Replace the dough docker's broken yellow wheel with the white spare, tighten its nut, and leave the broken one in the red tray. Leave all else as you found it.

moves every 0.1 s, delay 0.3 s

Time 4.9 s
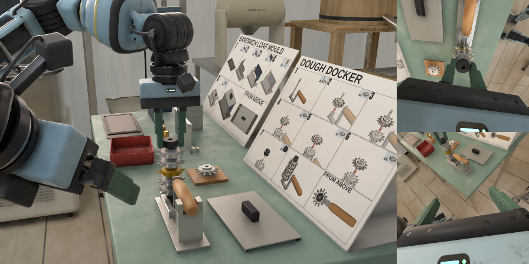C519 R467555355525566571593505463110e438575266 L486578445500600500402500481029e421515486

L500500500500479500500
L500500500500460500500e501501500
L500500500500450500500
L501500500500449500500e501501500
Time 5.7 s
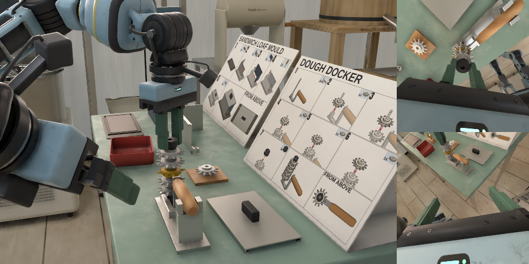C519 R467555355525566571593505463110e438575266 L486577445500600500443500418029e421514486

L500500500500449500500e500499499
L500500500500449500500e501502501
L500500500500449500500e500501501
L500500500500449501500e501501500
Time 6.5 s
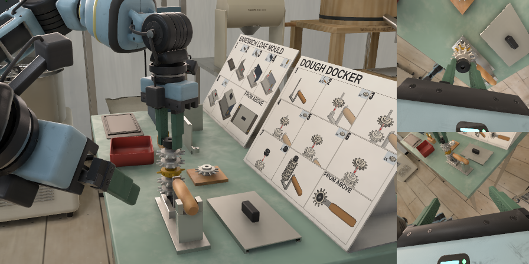C519 R468555355525566571593505463110e438575266 L486577445500600500585500447029e421514486

L500500500500449501500
L500500500500451501500
L500500500500456500500
L500500500500464500500e498494496
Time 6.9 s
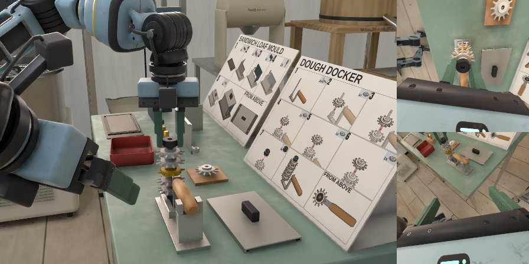C519 R468555355525566571593505463110e438575266 L486577445500600500598500520029e420513485

L500500500500476500500
L500500500500486500514
L500500500500493500510
hold
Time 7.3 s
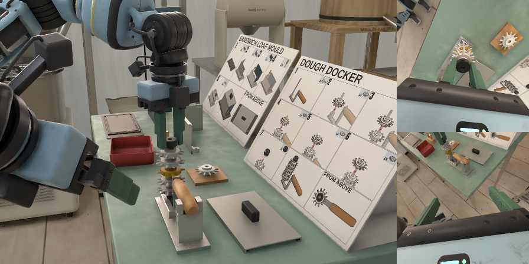C519 R467555355525566571593505463110e438575266 L486577445500600500576499565029e420510483

hold
L500500500499504500500
L500500500499523500500
L500500500500544500500
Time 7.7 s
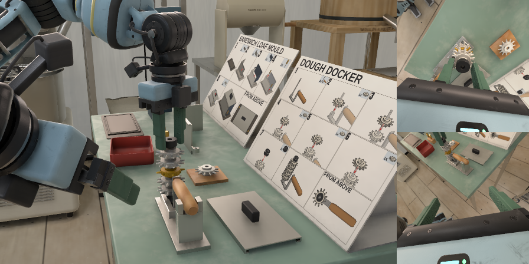C519 R467555355525566571593505463110e438575266 L486577445500600501570499572039e419509482

L500500500500554500500e503513509
L500500500500555500500
L500501501500555500500
L500500500500555500500e502511507
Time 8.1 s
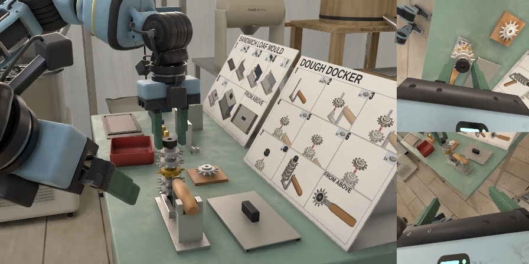C519 R467555355525566571593505463110e438575266 L486577445500600500594500535039e420511484

L500500500500556499500
L500500500499556499500
L500500500500556500500e502510505
L500500500500555500500
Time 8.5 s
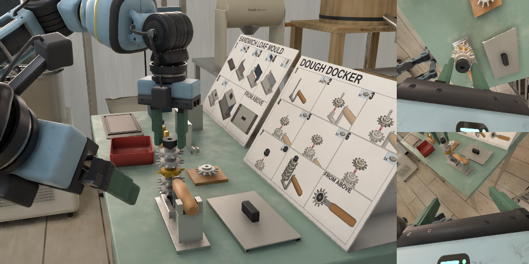C519 R467555355525566571593505463110e438575266 L486577445500600500589500455039e421516487

L500500500500555500500
L500500500500555500500e502509504
L500500500500556500500
L500500500499556500500
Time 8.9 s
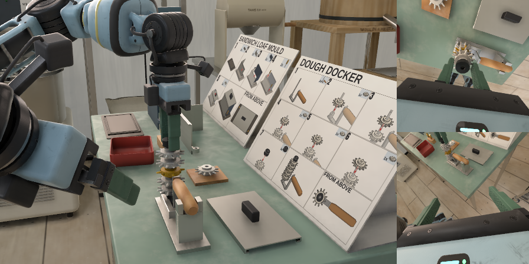C519 R468555355525566571593505463110e438575266 L486577445500600500517500401039e422520489

L500500500499555500500e501509504
L500500500500555499500
L500500500500555499500
L500500500500556500500e502507502
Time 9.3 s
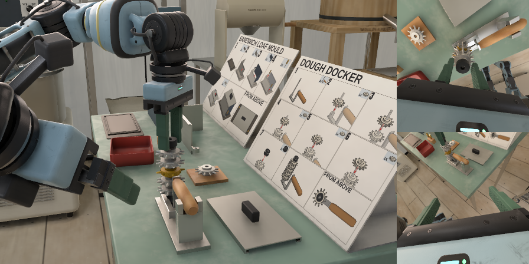C519 R468555355525566571593505463110e438575266 L486577445500600500447500415039e423523490

L500500500500556500500
L500501500500555500500
L500500500500555500500e502508502
L500500500500556500500
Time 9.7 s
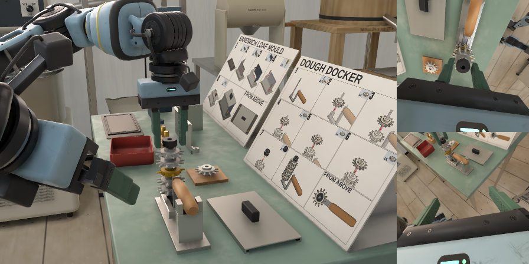C519 R467555355525566571593505463110e438575266 L486577445500600500400500493039e424527491

L500500500500556500500
L500500500500555500500e502506501
L500500500500555500500
L500500501500555500500
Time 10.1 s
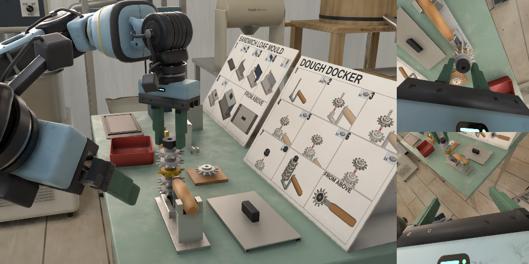C519 R468555355525566571593505463110e438575266 L486577445500600500420500561039e424529492

L500500500500556500500e503506500
L500500500500552500500
L500500500500532500500
L500500500500512500500
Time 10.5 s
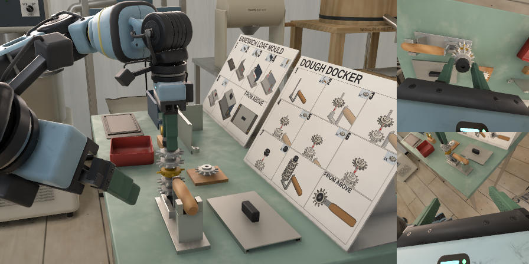C519 R467555355525566571593505463110e438575266 L486577445500600500501500600039e425532493

hold
hold
L500500500500500500461
hold
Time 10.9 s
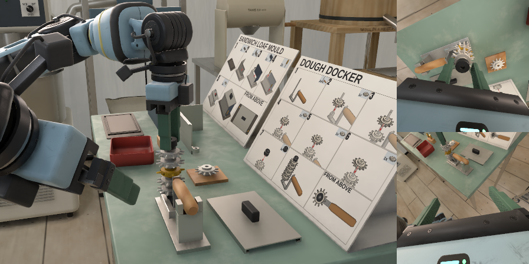C519 R467555355525566571593505463110e438575266 L486577445500600500530500595039e425533493

hold
L500500500
L500500500500496500500
L500500500500476500500
L500500500500456500500e499498500
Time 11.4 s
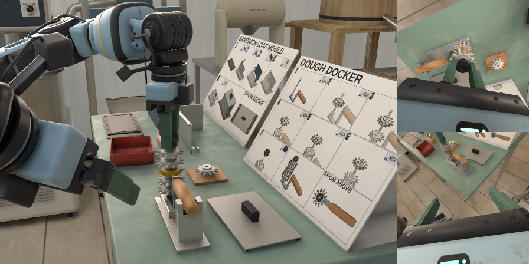C519 R467555355525566571593505463110e438575266 L486577445500600500530500595027e425533493

L500500500500446500500
L500500500500444500500
L500500500500444500500e499496499
L500500500499444500500
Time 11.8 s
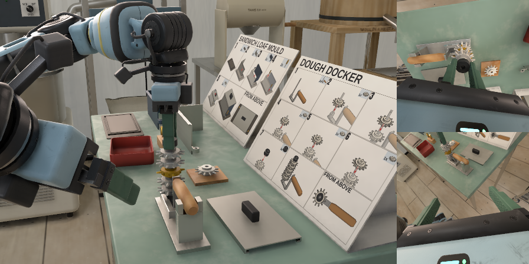C519 R467555355525566571593505463110e438575266 L486577445500600500486500599027e425531492

L500500500499444500500
L500500500500444500500e499495499
L500500500500444500500
L500500500500444500500
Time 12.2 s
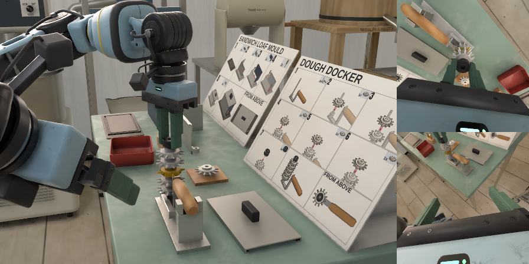C519 R467555355525566571593505463110e438575266 L486577445500600500418500557027e424528492

L500500500500444500500e499495498
L501500500500444500500
L501500500500444500500
L500500500500444500500e498493498
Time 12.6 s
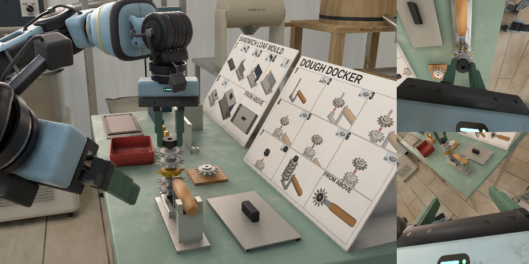C519 R467555355525566571593505463110e438575266 L486577445500600500403500477027e424526491

L500500500500444500500
L500500500500444500500e498493498
L500500500500444500500
L500500500500444500500e498492497
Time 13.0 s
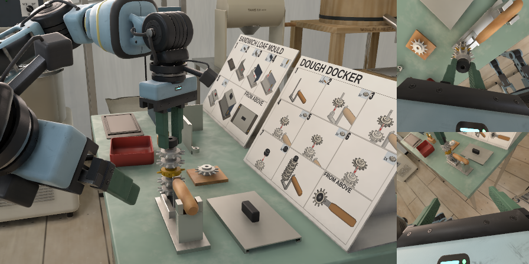C519 R467555355525566571593505463110e438575266 L486577445500600500452500412027e423523490

L500500500500444500500
L500500500500444500500e499493496
L500500500500444501500
L500500500500444501500
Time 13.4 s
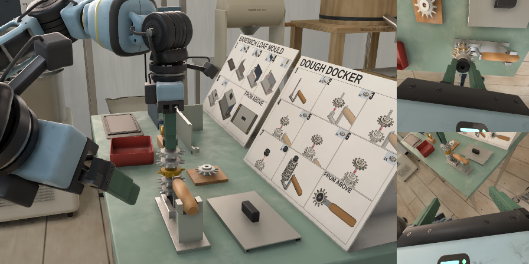C519 R467555355525566571593505463110e438575266 L486577445500600500523500403027e422520489

L500500500500444500500e498491495
L500500500500444500500
L500500500500444501500
L500500500500446501500e499491494
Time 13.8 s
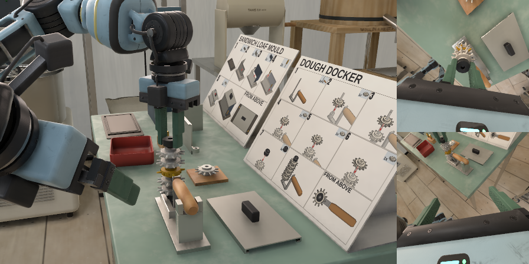C519 R467555355525566571593505463110e438575266 L486577445500600500592500461027e421515487

L500500500500454500500
L500500500500463500500
L500500500500475500500
L500500500500485500515
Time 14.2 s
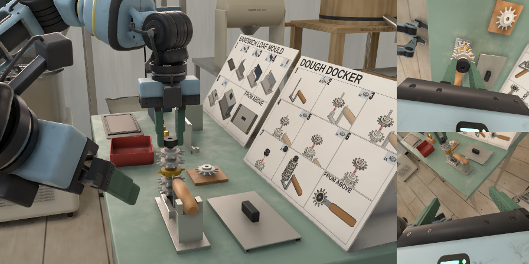C519 R467555355525566571593505463110e438575266 L486577445500600500592500540027e420511484

L500500500500493500512
hold
hold
L500500500500504500500
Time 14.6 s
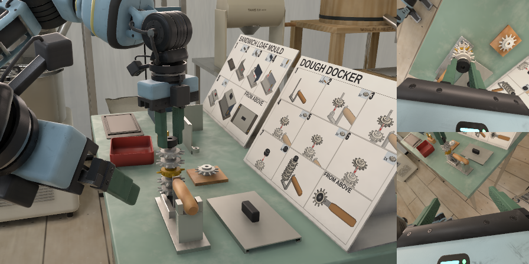C519 R467555355525566571593505463110e438575266 L486577445500600500574499568034e419509482

L500500500499523500500e502508506
L500501500499544500500
L500501500500554500500
L500500500500556500500e503512507
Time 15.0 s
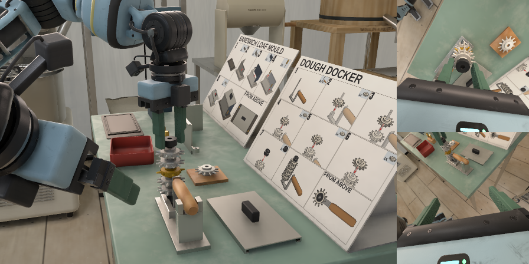C519 R467555355525566571593505463110e438575266 L486577445500600500575499567039e419509483

L500499500500556500500
L500500501500555500500
L500500500500555499500e502510506
L500500500499556499500
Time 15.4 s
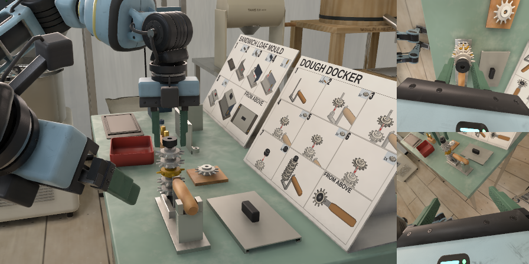C519 R467555354525566571593505463110e438575266 L486577445500600500599500489039e421515486

L500500500500556500500
L500500500500555500500e503510504
L500500500500555500500
L500500500500555500500
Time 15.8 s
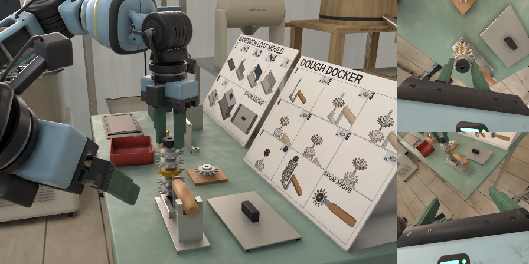C519 R467555355525566571593505463110e438575266 L486577445500600500567500426039e421518488

L500500500500556500500e502508503
L500500500499556500500
L500500500499555500500
L500500500499555499500e502508503
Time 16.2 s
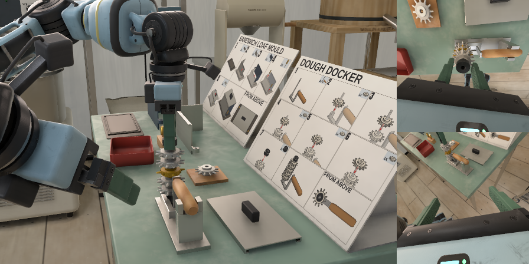C519 R467555355525566571593505463110e438575266 L486577445500600501481501402039e423523490

L500500500500556499500
L500501500500556500500e503509502
L500500500500555500500
L500500500500555500500
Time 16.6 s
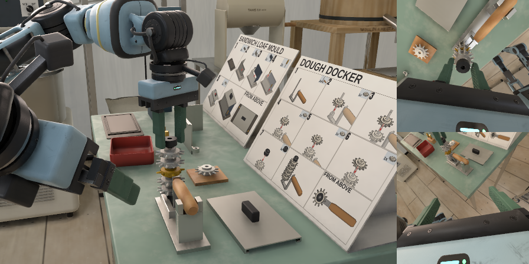C519 R467555355525566571593505463110e438575266 L486577445500600500415500448039e423526491

L500499500500556500500e501506502
L500500500500556500500
L500501500500555500500
L500501500500555500500e502506501
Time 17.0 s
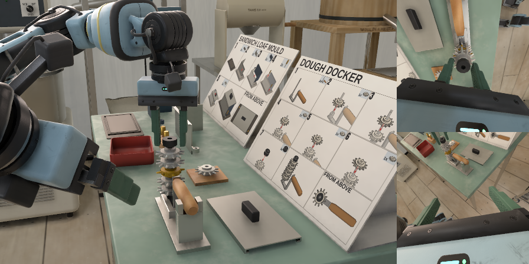C519 R468555355525566571593505463110e438575266 L486577445500600500402500517039e424528492

L500500500500556500500
L500500500500556500500e502509502
L500500500500555500500
L500500500500552500500
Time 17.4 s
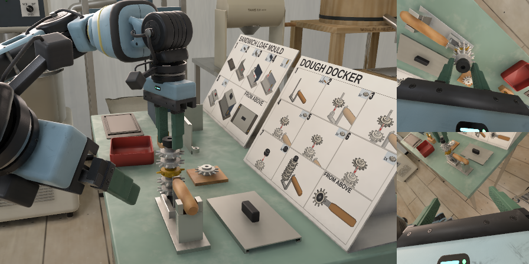C519 R467555355525566571593505463110e438575266 L486577445500600500447500585039e425530492

L500499500500533500500
L500500500
hold
hold
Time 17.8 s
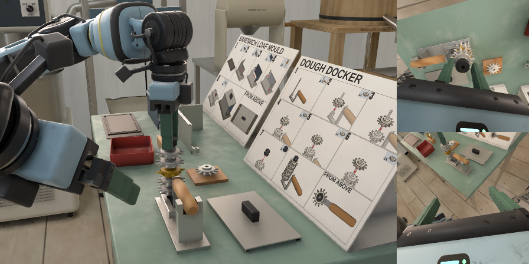C519 R468555355525566571593505463110e438575266 L486577445500600500524500597039e425533493

L500500500500500500461
hold
hold
hold
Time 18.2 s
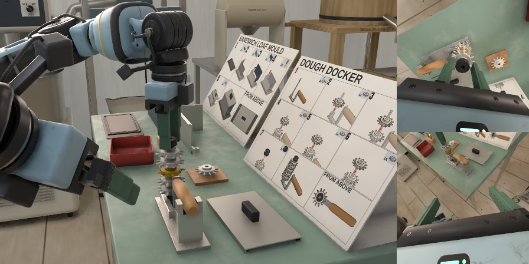C519 R467555355525566571593505463110e438575266 L486577445500600500535500594037e426533493

L500500500500487500500
L500500500500465500500e500500500
L500500500500450500500
L500500500500445500500
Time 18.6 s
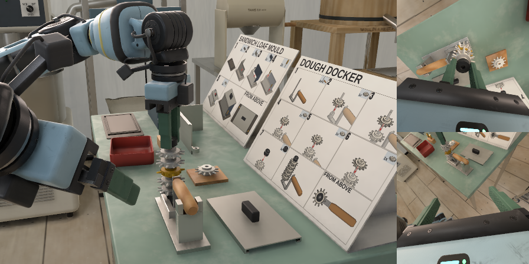C519 R467555355525566571593505463110e438575266 L486577445500600500533500595029e426533493

L500500500500444500500e498496500
L500500500500444500500
L500500500500444500500
L500500500500444500500e498494499
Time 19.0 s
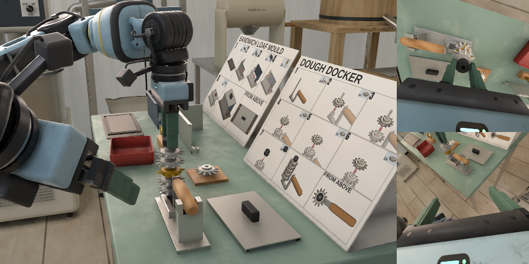C519 R467555355525566571593505463110e438575266 L486577445500600501461499592029e425531492

L500500500500444500500
L500500500500444500500e499496499
L500500500500445500500
L500500500500444500500
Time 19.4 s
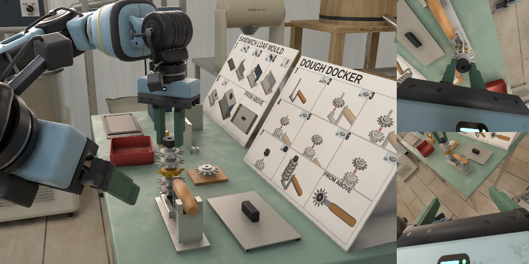C519 R467555355525566571593505463110e438575266 L486577445500600500406500533029e424529492

L500500500500444500500e499494498
L501500500500444500500
L501500500500444500500
L500500500500444500500e499493497
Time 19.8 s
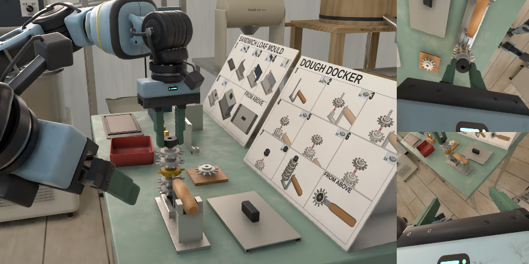C519 R467555355525566571593505463110e438575266 L486577445500600500412500452029e424526491

L500500500500444500500
L500500500500444500500e499493497
L500500500500444501500
L500500500500444501500e499493496
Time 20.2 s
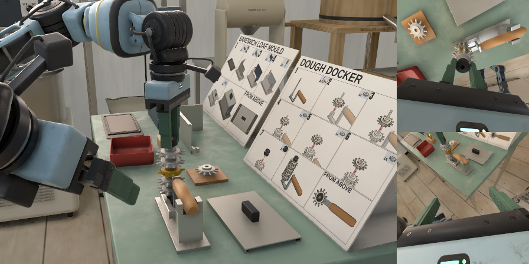C519 R467555355525566571593505463110e438575266 L486577445500600500487500401029e422522490

L500500500500444500500
L500500500500445500500
L500500500500445501500e499492495
L500500500500444501500
